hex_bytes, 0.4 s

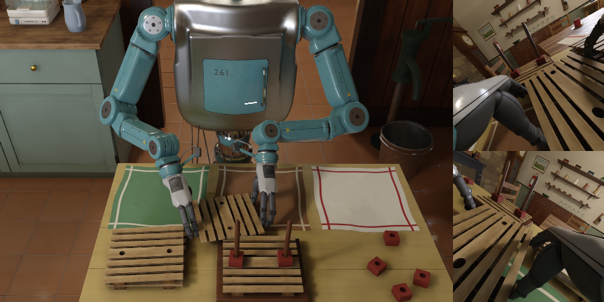R -89 949 881, 27 95 -14, 14 -18 -97, 94, tips 12 -8 124, 19 101 125, 4 102 125. L 92 948 917, -19 95 -24, -25 19 95, 94, tips 12 8 124, 20 -102 125, 4 -101 125. Base. Camera 1779, 0 62 78, 100 0 0

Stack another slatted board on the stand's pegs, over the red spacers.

80C80280680080080007082080480880F80B8048008008008138078058008008000A581F7F77F881180A801800800800800800800
